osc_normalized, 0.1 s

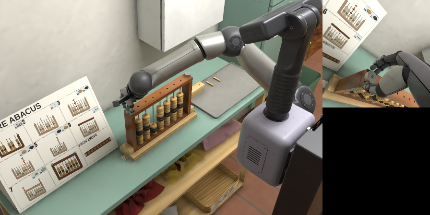R 491 167 225, 0 -1 -100, 95 -33 0, 28, tips 13 19 104, 20 60 105, 5 60 106, -8 33 54. Base. Camera -277 762 1086, 54 -52 -66, -70 -71 0

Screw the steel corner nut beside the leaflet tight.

[0.000, 0.000, 0.000, 0.002, 0.005, 0.336, 0.29, 0.000, 0.000, 0.000, 0.000, 0.000, 0.000, 0.000, 0.000, 0.000, 0.000, 0.000, 0.000, 0.000, 0.000, 0.000]
